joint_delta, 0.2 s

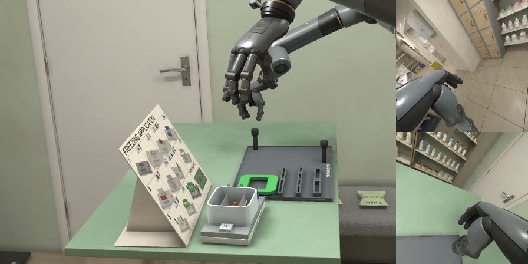R joints 83 100 -108 83 -102 39 -123, 545 -569 151, 0 0 -100, 73 -68 0, 40, tips 17 19 123, 26 75 124, 6 75 125, -13 40 66. L joints 101 82 -72 83 -106 97 -117, 602 336 463, 0 0 -100, -71 -70 0, 96, tips 17 13 122, 29 -106 123, 6 -107 125, -18 -107 121. Torso joints 759. Camera 682 1517 748, 2 -96 -29, -100 0 -7

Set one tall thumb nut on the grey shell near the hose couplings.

R459492495433561457442501t500500500i500500500m500500500r500500501 L500499500499500500500500
